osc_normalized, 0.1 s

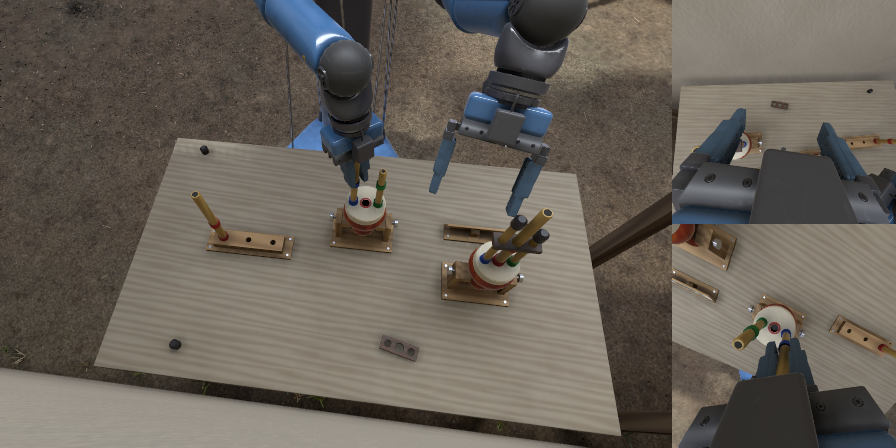R 512 92 264, 15 11 -98, 59 -81 0, 17. L 628 258 426, 63 -15 -77, -23 -97 0, 94. Base. Camera 911 112 881, -43 -7 -90, -12 99 -2

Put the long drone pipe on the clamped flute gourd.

[-0.001, 0.002, -0.016, 0.000, 0.000, 0.000, 1.00, 0.000, 0.000, 0.000, 0.000, 0.000, 0.000, -1.00, 0.000, 0.000, 0.000]
